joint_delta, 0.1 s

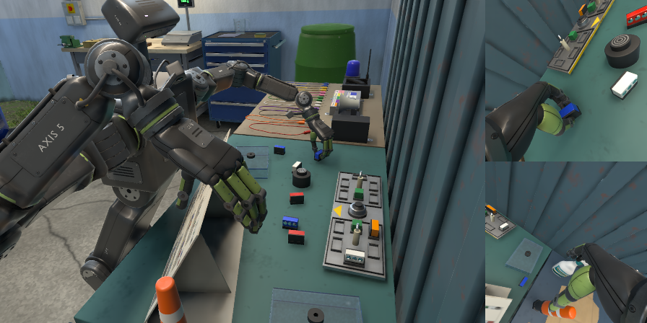R joints 109 82 -65 114 91 -98 32, 382 -380 376, 0 0 -100, 100 0 0, 96, tips 15 -12 123, 21 106 124, 4 106 125, -13 107 122, -28 104 102. L joints 50 84 -70 85 116 -41 -48, 443 482 34, 1 0 -100, -85 53 0, 17, tips 15 -30 124, 24 -62 125, 7 -62 126, -10 -41 57, -21 -40 52. Torso joints 463. Base. Camera 548 -734 660, -29 83 -48, 95 31 -5

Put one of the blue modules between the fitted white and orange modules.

L529499511559409491629485t502479493i499510497m499511496r499499499l500500500 B500500500
